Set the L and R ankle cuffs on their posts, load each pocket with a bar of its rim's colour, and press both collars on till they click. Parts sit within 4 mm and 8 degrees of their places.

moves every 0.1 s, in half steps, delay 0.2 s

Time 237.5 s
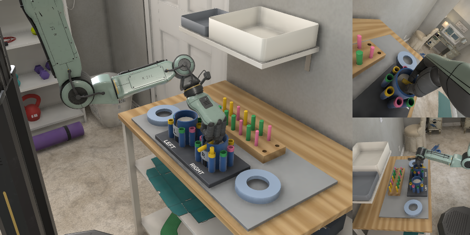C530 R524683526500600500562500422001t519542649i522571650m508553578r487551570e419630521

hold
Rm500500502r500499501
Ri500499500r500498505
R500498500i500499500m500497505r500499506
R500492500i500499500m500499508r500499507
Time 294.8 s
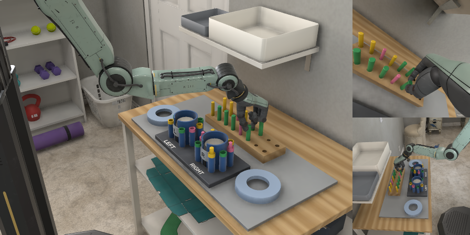C530 R559688554500600500588500548001t519541648i521571650m508552585r487548575e450622523

R497442497
R486434479m500500496r500501497
R475438459500502503500
R462442438500504503500m500500497r500501497
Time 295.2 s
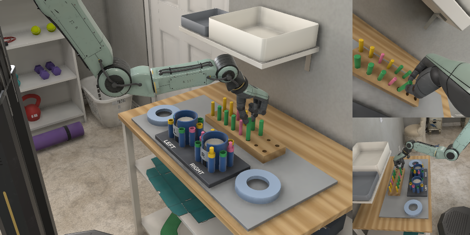C530 R558678553501600500588499548001t519541648i521570650m508552581r487549571e449622523

R451440423500504500500
R444440416500504500500t503513496m500501498r500502498
R442444412500504503500
R442460409500506503500
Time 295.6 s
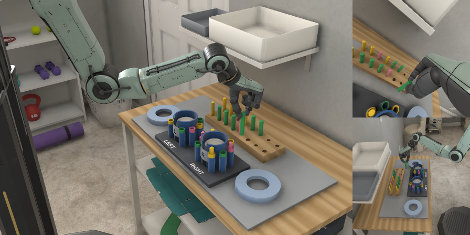C530 R549665539501600500589499546001t519541648i521570650m508552577r487550568e441625519

R442478409
R453494427500504503500
R469504450
R485506475
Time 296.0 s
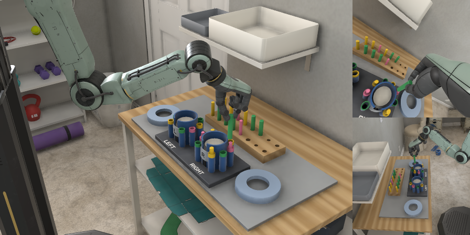C530 R536657519501600501591499542001t519541648i521571650m508553576r487552567e431628515

hold
hold
hold
hold
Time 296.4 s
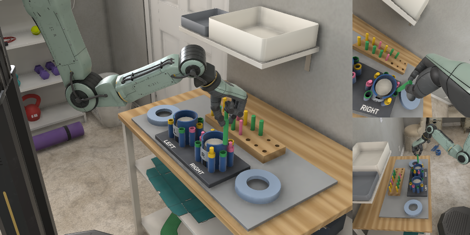C530 R534658515500600501591500542001t519541648i521571650m508553576r487552567e428629513

R490516496498500496500
R483532492501500493500
R486534495503502494500
R494528497
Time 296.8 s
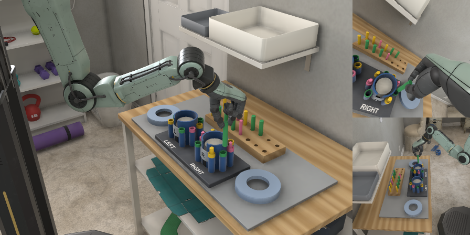C530 R532661514502600500591498542001t519541648i521571650m508553576r487552567e427629514

R500532500
R501540499
R500552500
R500562500499498499500
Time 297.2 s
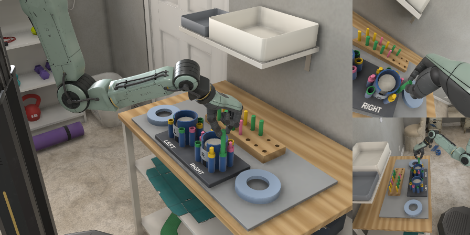C530 R531668514504600501591496541001t519541648i521571650m508553576r487552567e422630515

R500558500
R500544500
R500524500
hold
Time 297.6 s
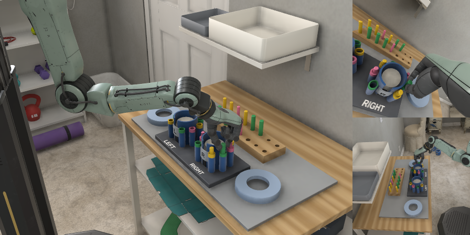C530 R531681514504600501591496542001t520541648i521571650m508553576r487552567e420630515

hold
R497498500
hold
R500500500t502506498i501494498
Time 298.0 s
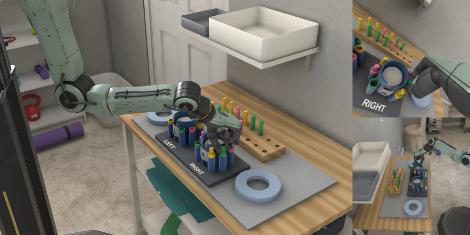C530 R531683514504600501591496542001t520541648i521571650m508553576r487552567e420630515

R500502500t500499500i500499500
Ri500501500
hold
R500490500t500499500i500501500
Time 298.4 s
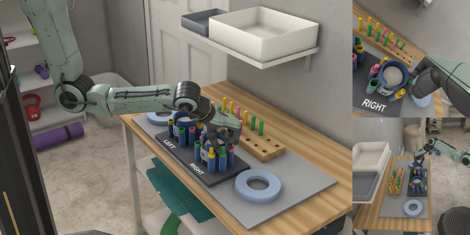C530 R531683514504600501591496542003t520540648i521572650m508553576r487552567e420630515

R500472500i500501500
R509458511t500497500i499502500
R526452531501498501500t500495500i499506500m500500502r500499504
R547464556500496503500m500500505r500497507
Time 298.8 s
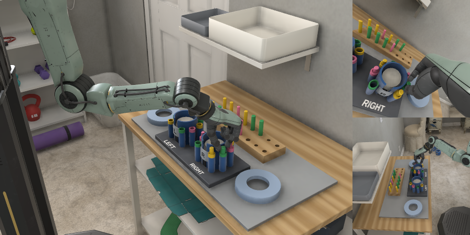C530 R531679514504600501591496542005t519539648i521573650m508553576r487552567e420630515

R564486575499494501500m500497507r500497508
R573502586500494503500m500499508r500498507
R576504588500494503500m500501505r500500505
R575502590500494500500m500502504r500500504
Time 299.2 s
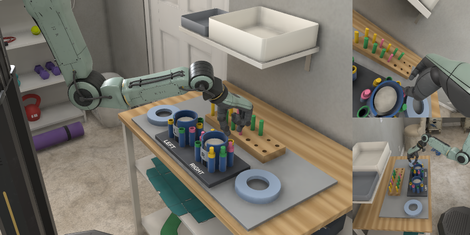C530 R543673527503600500589498545012t519534648i520579650m508551582r487549575e429629516

R574504589500492500500m500500503
R574504589500492500500m500500503
R575504590500494500500
R563518576500496500500m499500502
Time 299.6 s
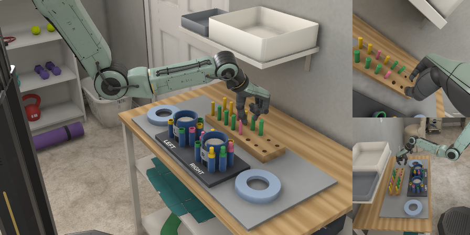C530 R559674547500600500587500549012t519534648i520579650m508552587r487548579e447623520

R541540550501496499500
R520548526t500499500i500498499
R507540507t501503500i501495499m500500499r500500499
R501532499t500500501i500498500m500501500r500500501
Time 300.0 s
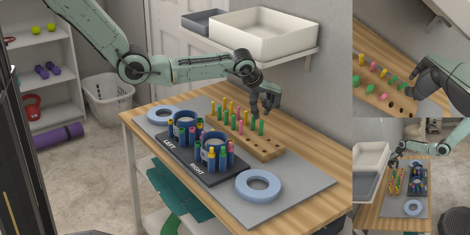C530 R571680561499600500585501552012t519534648i521579650m508552590r487548580e463614527

R500528497t500501500i500499500r500500501
R500518500t500506499i500495499m500500498r500500498
R500508500t500501500i500501500m500500501r500500499
Rm500500501
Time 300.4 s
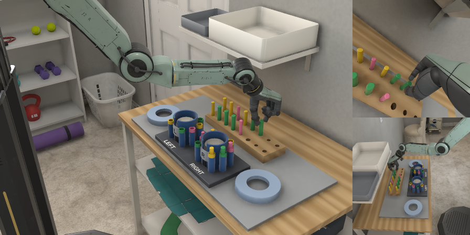C530 R572687562500600500585500552010t519535649i521576650m508553589r487548580e465612528

Rr500500501
Rr500500501
hold
hold
R500502500t500504500i500498500
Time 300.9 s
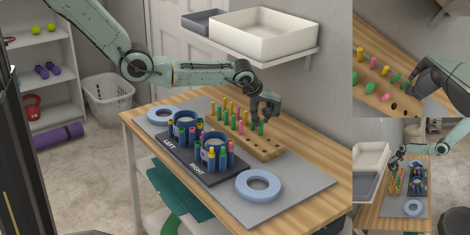C530 R572687562500600500585500552010t519536649i521577650m508553590r487548580e465612528

R499502499t500506500i500496500
hold
Rt500505500i500496500
Rt500501500i499500500
Rt500505499i500496499m500500499r500500499
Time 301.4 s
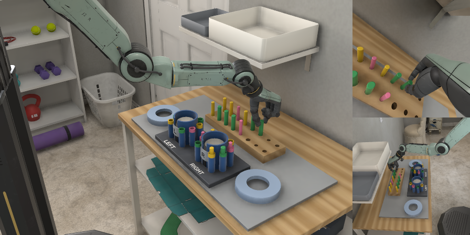C530 R571688562500600500585500552004t519540649i521574650m508553590r487548580e465613527

Rt501509497i502491497m500499496r500500496
Rt501512496i502487496
R500494500i502488496m500500496r500500496
R500484500t501512496i502488496m500500496r500500497
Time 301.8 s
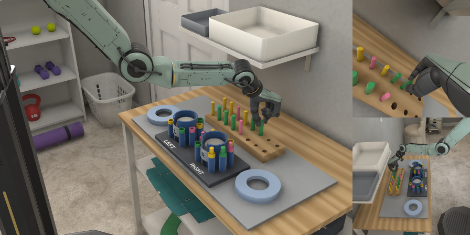C530 R571688562500600500585500552001t520542649i521573650m508553589r487548578e465613527

R501462499m500500496r500500497
R497444497500502500500m500500496r500500497
R480448487499518501500m500500496r500501497
R462462473499536501500
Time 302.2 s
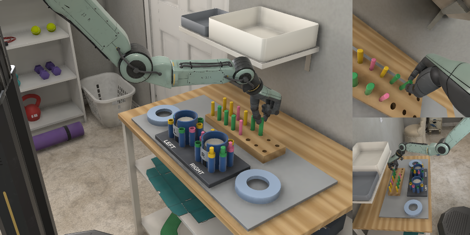C530 R572684561500600500585500552001t520543648i522572650m508552583r487548574e464613527

R452464467500546500500m500500496r500501497
R447458466500548500500
R446454462500550500500
R443450459499554501500m500501498r500501498
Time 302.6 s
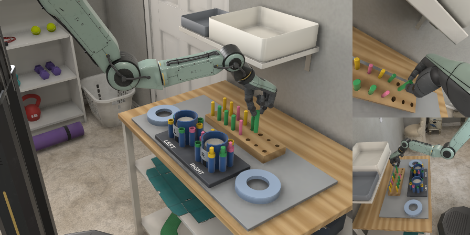C530 R565674556500600500595500531001t520543648i522572650m508552579r487550570e453620526

R440452459500556503500
R443458459499556501500
R443468459499556501500
R443478462499556501500
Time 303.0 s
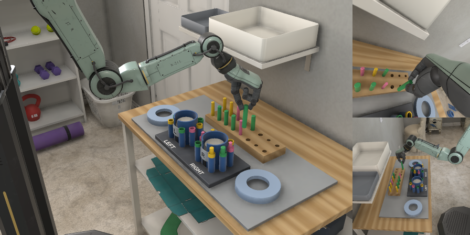C530 R552663548501600501600499492001t520543648i522572650m508553576r487551568e440625526

R450488466499552501500
R459496471497546503500
R472500480499532504500
R487502491500514503500
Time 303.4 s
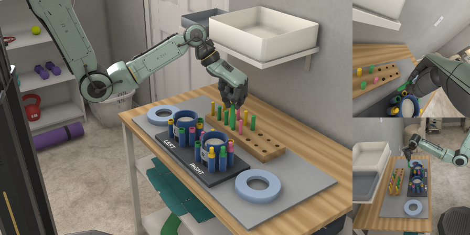C530 R540658539501600501588499452001t520543648i522572650m508554576r487551567e432628525

R497502497499504501500
hold
hold
hold
